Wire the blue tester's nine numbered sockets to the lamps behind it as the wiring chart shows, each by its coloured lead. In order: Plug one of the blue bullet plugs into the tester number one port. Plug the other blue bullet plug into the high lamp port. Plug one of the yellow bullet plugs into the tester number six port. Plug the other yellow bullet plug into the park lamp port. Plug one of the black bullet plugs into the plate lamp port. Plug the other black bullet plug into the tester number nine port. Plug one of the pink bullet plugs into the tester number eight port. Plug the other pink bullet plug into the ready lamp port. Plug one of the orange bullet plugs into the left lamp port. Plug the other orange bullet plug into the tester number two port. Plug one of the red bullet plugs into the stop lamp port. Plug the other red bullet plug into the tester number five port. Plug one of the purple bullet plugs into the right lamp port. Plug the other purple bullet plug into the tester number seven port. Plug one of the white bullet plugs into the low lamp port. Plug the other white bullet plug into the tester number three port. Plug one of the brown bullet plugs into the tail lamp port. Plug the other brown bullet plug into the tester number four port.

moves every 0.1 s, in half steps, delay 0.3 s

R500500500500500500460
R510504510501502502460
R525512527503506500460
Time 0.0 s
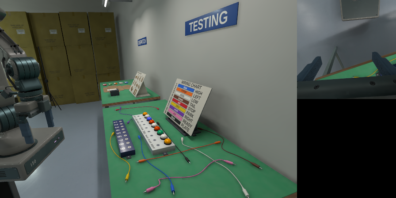C516 R400567383500600500499500600110e333468423

R543522545508516501460
R559530561514528505469
R569534571516532508500
R572534574516534508500
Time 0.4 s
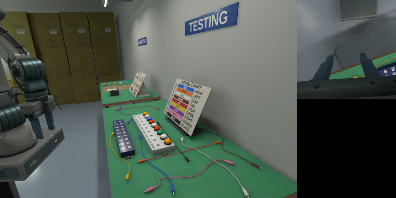C516 R405569389500600503505497600029e337468422

R569534573516534508500
R569534573517534510500
R570534572517534510500
R570534575515534511500
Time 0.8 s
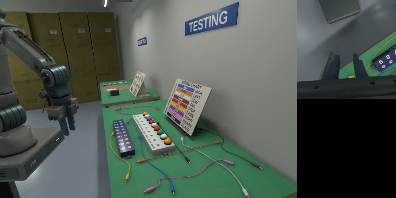C516 R419577404495599515530487595027e353470417

R569534573515532511500
R570534572515532514500
R570534572515532514500
R570534575515532514500
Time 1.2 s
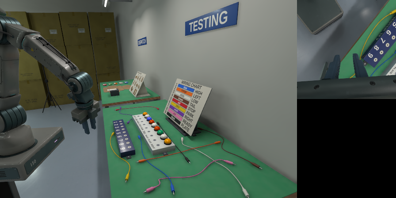C516 R436585422491595530556480580027e370475415

R569536573515532517500
R569536571514532519500
R569540571514532519500
R567544570513530518500
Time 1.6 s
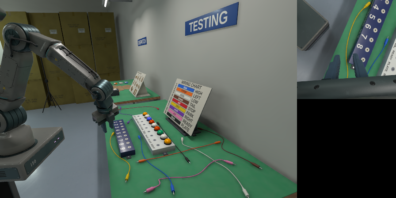C516 R449591436489591540573480565027e387484415

R564550567513528521500
R563554565513528521500
R558558559513528521500
R549556553511526519500
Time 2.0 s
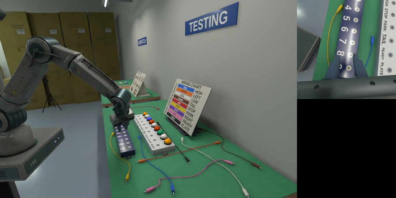C516 R463601451485584552588488546027e403497417

R540550540508518514500
R529540529506510508500
R517524517502506503500
R508510507
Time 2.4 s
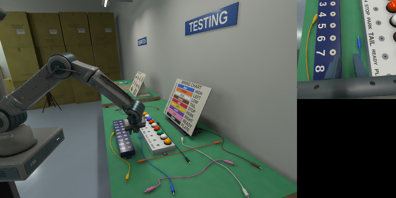C516 R475613463483577561596499528027e415513420

hold
hold
hold
hold
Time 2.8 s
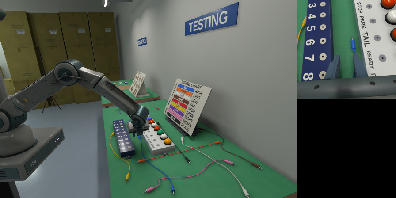C516 R477616465483577562597500526027e418517421

R501508514500502500490
R503516530
R504524542501504502500
R505526544500506500500
R506530538500506500500
R504528532502506499500
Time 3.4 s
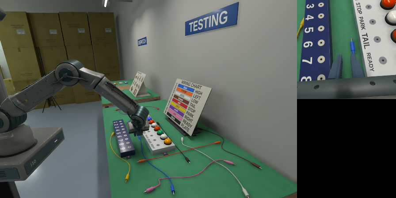C516 R477619470484576562597500524017e419519423

R504526522
R501524514
R502520509
R498516504
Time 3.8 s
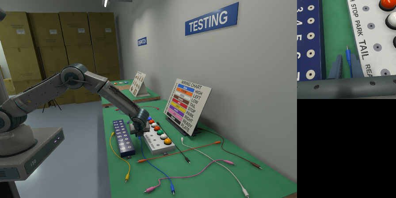C516 R478624476487576563598500521017e421523426

R498510501
hold
hold
R500502500498500501483
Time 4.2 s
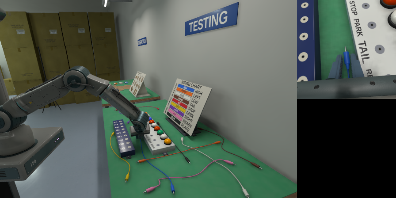C516 R478628478487576564598500521017e422525426

hold
R502502499500500500500
hold
hold
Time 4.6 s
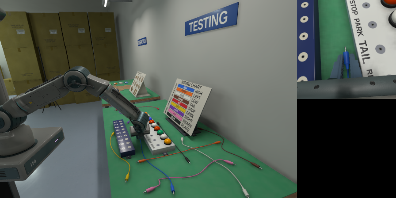C516 R478628478486576563598500521010e422525427

hold
R495484504499500498500
R489464508495500496500
R484446512486498491500
R481440511478494484500
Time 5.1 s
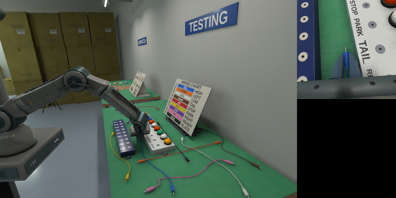C516 R478627478487576563598500521010e421524427

R478438514473492480500
R476438518470494480500
R471440521467494479500
R468444524467492479500
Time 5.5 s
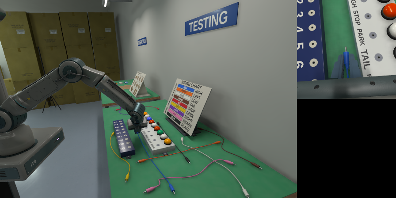C516 R474615481493585552597493524010e412509434

R463452527467492479500
R460460530469492481500
R455470533467492482500
R452478536467494482500
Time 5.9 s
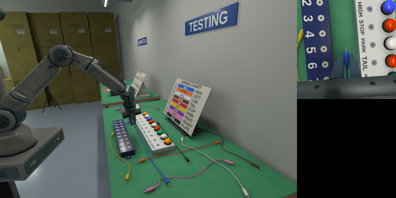C516 R468604485504594533594485531010e397495447

R450488540467494482500
R450492544465492483500
R456494548465492483500
R459494552465492483500
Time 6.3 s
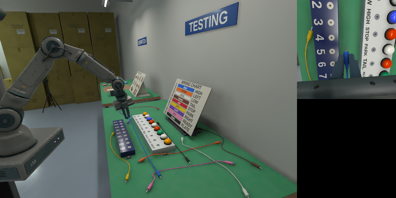C516 R457598493517598508589481541010e381489461

R465494558467492485500
R471494561467492485500
R475496563465494486500
R479498565465494486500
